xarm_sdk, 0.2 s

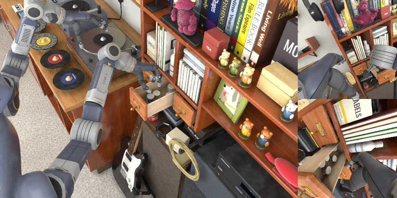R 618 104 1140, 12 -55 -82, 99 11 7, 21, tips 15 22 124, 15 72 125, 6 43 74, -10 40 66, -21 39 60. L 481 321 1304, 29 -31 -90, -95 0 -31, 96, tips 15 12 123, 21 -106 124, 4 -106 125, -13 -107 122, -28 -104 102. Camera 137 -603 2017, 36 56 -74, 84 -54 0
right.set_servo_cartesian([617.7, 104.0, 1139.6, 175.2, 34.2, 93.5])
right.set_gripper_position(184)
right.move_thumb(14.9, 21.8, 124.3)
right.move_index(15.0, 71.7, 125.3)
right.move_middle(6.3, 43.5, 74.0)
right.move_ring(-10.1, 40.0, 66.0)
right.move_little(-21.3, 39.4, 59.6)
left.set_servo_cartesian([480.7, 321.4, 1304.2, -161.1, -17.0, -95.8])
left.set_gripper_position(850)
left.move_thumb(15.0, 12.0, 123.1)
left.move_index(21.1, -105.7, 124.2)
left.move_middle(4.0, -106.2, 125.3)
left.move_ring(-12.5, -106.9, 121.5)
left.move_little(-28.1, -104.4, 102.2)

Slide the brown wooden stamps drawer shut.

right.set_servo_cartesian([592.8, 105.1, 1140.9, 169.8, 33.4, 96.0])
right.set_gripper_position(135)
right.move_thumb(14.9, 25.8, 124.3)
right.move_index(15.0, 66.7, 125.3)
right.move_middle(6.2, 43.6, 74.2)
right.move_ring(-10.2, 40.0, 66.1)
right.move_little(-21.0, 39.5, 59.7)
left.set_servo_cartesian([480.3, 321.3, 1304.3, -161.1, -17.0, -95.8])
